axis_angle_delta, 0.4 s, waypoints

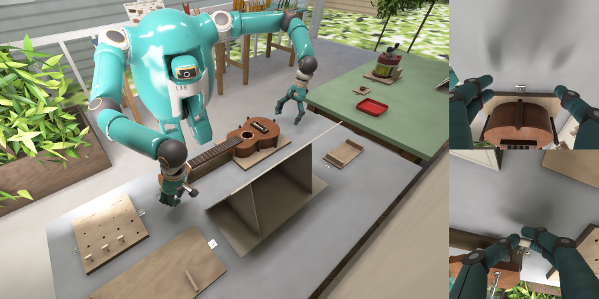R 552 -273 51, -20 -7 -98, 43 -90 -2, 6, tips 0 -14 145, 12 4 145, -12 15 147. L 427 344 56, 1 -28 -96, 100 5 -1, 89, tips 0 54 145, 12 -53 147, -12 -53 147. Base. Camera 995 -347 646, -63 38 -68, 54 84 -3

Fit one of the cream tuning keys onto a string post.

right position: -0.5 2.0 -0.2; rotation: -0.13 0.99 0.02 7.8; gripper: 0.0; thumb: 0.0 0.3 -0.1; index: 0.0 0.1 0.0; middle: 0.0 -0.5 -0.1
left position: 0.0 0.0 0.0; rotation: -0.97 -0.26 0.02 0.1; gripper: 8.9; thumb: 0.0 0.0 0.0; index: 0.0 0.0 0.0; middle: 0.0 0.0 0.0
base: 0.0 0.0 0.0
